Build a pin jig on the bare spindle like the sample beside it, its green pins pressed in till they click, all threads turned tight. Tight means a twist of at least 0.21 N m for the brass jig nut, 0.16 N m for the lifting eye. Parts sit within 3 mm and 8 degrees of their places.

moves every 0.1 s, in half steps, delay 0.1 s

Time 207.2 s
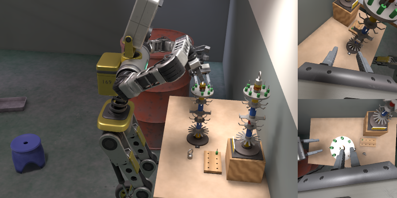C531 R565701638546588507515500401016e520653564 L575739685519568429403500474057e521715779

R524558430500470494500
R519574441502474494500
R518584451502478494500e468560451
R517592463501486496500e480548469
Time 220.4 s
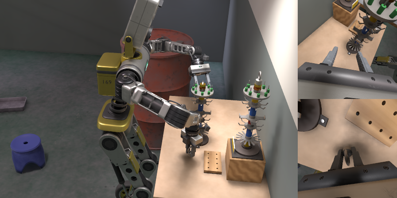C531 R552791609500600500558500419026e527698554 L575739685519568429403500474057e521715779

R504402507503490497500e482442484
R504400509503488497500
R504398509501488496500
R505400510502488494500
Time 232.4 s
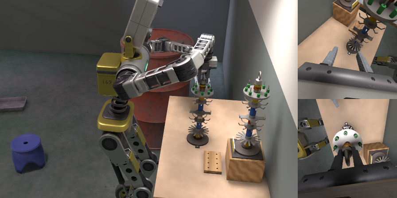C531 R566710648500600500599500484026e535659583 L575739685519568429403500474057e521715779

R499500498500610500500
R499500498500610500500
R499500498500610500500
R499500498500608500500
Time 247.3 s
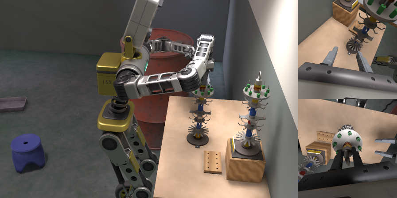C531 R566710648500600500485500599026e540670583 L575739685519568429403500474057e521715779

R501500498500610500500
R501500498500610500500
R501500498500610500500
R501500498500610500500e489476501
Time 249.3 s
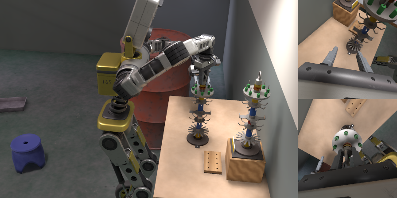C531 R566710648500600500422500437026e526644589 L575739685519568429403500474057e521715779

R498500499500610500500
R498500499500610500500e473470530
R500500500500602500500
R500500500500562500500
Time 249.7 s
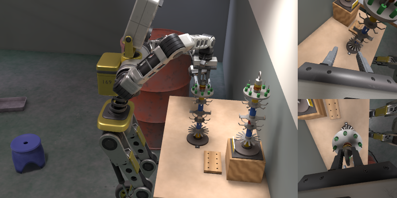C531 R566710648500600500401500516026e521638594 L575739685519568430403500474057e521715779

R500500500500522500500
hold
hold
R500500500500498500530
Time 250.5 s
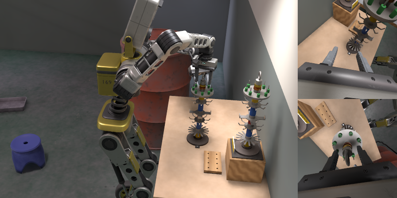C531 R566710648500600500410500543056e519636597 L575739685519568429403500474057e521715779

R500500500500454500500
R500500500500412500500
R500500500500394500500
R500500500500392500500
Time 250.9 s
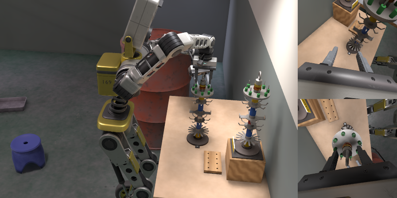C531 R566710648500600500400500509056e522639594 L575739685519568429403500474057e521715779

R500500500500392500500
R500500500500390500500
R500502500500390500500
R500502500500392500500e517524486
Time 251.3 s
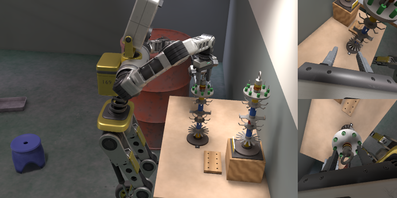C531 R566710648500600500426500432056e527645588 L575739685519568429403500474057e521715779

R500500500500390500500
R500500500500390500500
R500500500500392500500
R500500500500392500500
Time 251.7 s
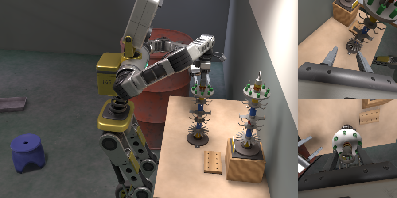C531 R566710648500600500501500400056e531652585 L575739685519568429403500474057e521715779

R500500500500390500500e511522491
R500500500500390500500
R500500500500390500500
R500500500500390500500
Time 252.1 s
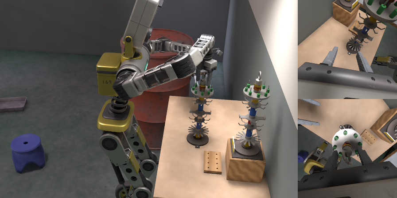C531 R566710648500600500575500434056e534657584 L575739685519568429403500474057e521715779

R500500500500390500500
R500500500500392500500e507518496
R500500500500392500500
R500500500500390500500
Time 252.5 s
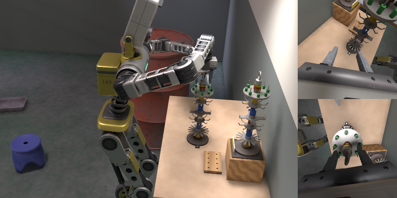C531 R566710648500600500599500511056e536662583 L575739685519568429403500474057e521715779

R500502500500390500500
R500502500500390500500
R500500500500390500500e506514502
R499500502500390500500
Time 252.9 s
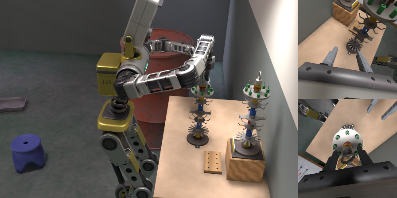C531 R566710648500600500558500581056e539668582 L575739685519568429403500474057e521715779

R499500502498390499500
R500500500498392499500
R500500500500392500500
R500500500500390500500
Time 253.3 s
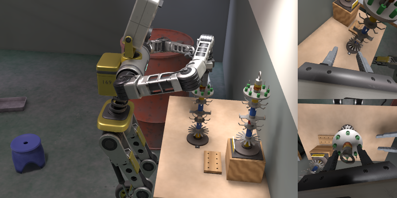C531 R566710648500600500479500598056e540671583 L575739685519568429403500474057e521715779

R500500500500390500500
R500500500500398500500e504510501
R500500500498436499500
hold
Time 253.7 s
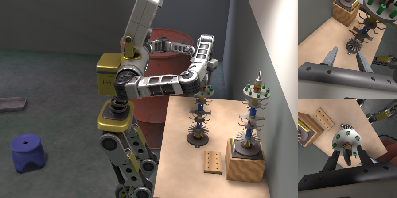C531 R566710648500600501414500551056e541675583 L575739685519568429403500474057e521715779

hold
R501500498500500500460
R501500498500500500460
R500500500500502500462
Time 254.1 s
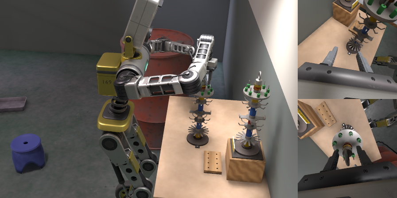C531 R566710648500600500409500542038e541675583 L575739685519568429403500474057e521715779

hold
R500500500500506500500
R500500500500542500500
R500500500500580500500
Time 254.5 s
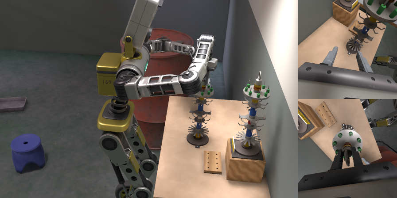C531 R566710648500600500410500545026e541675583 L575739685519568429403500474057e521715779

R500500500500596500500e492478498
R500500500502600501500e485460496
R500500500502600501500
R502500501500600500500
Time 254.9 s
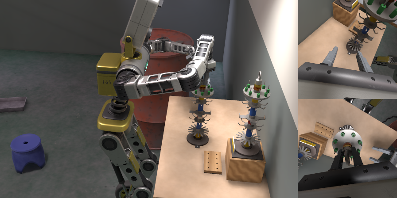C531 R566710648500600500458500591026e539670583 L575739685519568429403500474057e521715779

R502500499500600500500e492480500
R502500499500600500500
R501500498500600500500
R501500498500600500500
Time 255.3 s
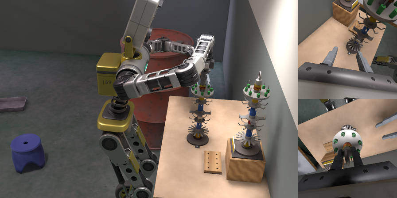C531 R566710648500600500532500595026e538665583 L575739685519568429403500474057e521715779

R501500498500600500500e489476501
R501500498501600498500
R501500496500600500500
R501500496500600500500
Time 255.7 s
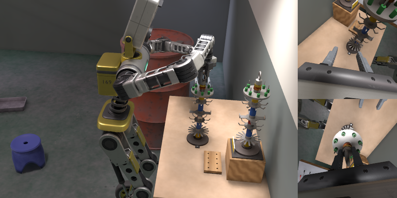C531 R566710648500600500589500546026e536661583 L575739685519568429403500474057e521715779

R501500496500600500500
R499500496500600500500
R499500496498600499500
R500500500498594499500
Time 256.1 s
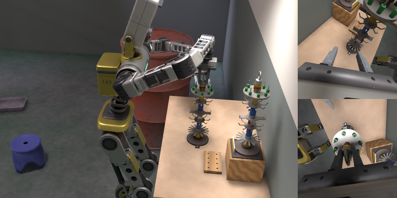C531 R566710648500600501596500473026e534657583 L575739685519568429403500474057e521715779

R500500500500562500500
hold
hold
hold
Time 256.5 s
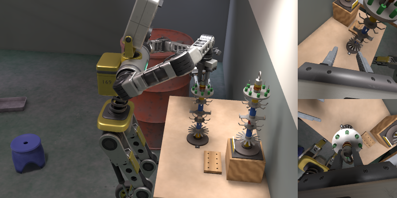C531 R566711648500600500576500435026e532654584 L575739685519568429403500474057e521715779

R502500501500504500530
hold
hold
hold
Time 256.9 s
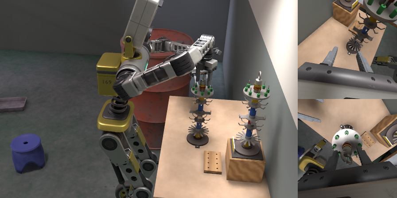C531 R566711648500600500575500434056e532654584 L575739685519568429403500474057e521715779

R498488499
R498468499
R500446500
R500430500
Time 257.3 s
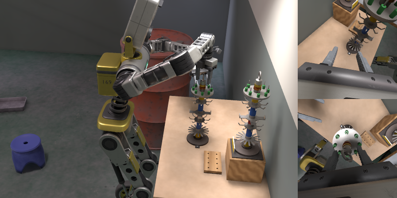C531 R566707648500600500574500433056e532653584 L575739685519568429403500474057e521715779

R499436502
R499458502
R490478491
R475490472
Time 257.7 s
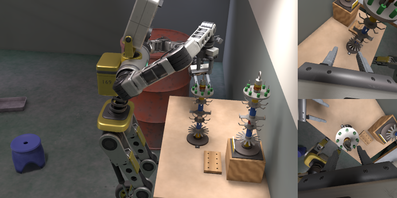C531 R566694648500600500574500433056e529649587 L575739685519568429403500474057e521715779

R458506452
R443524438
R435538429e456510414
R433546429e452514415
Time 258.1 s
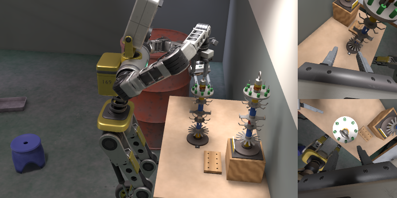C531 R557696639500600500574500433056e524649575 L575739685519568429403500474057e521715779

R432550432
R433554435500502500500
R435558436
R435558437499500502500
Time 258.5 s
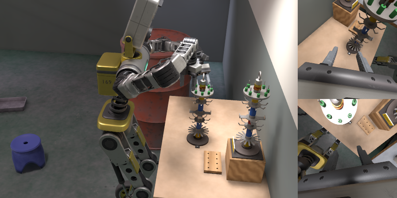C531 R543707623501600501574500433056e513654557 L575739685519568429403500474057e521715779

R442548448
R457534461498498501500
R474522476
R488510490
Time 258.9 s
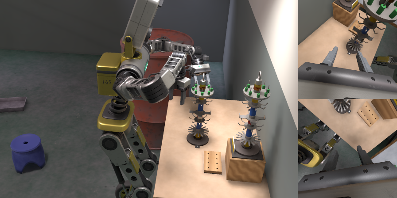C531 R530717612501600500574500433056e503663545 L575739685519568429403500474057e521715779

hold
hold
hold
hold
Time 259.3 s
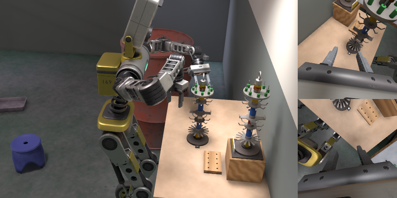C531 R529719610500600500574500433056e502664544 L575739685519568429403500474057e521715779

hold
hold
hold
hold
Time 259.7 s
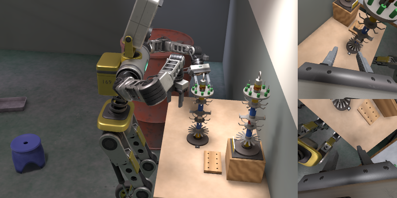C531 R529719610500600500574500433056e502664544 L575739685519568429403500474057e521715779

hold
hold
hold
hold
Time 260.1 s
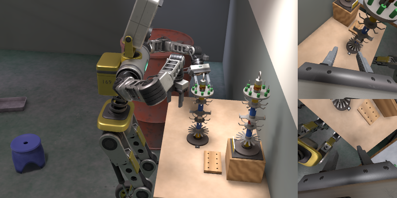C531 R529719610500600500574500433056e502664544 L575739685519568429403500474057e521715779

done
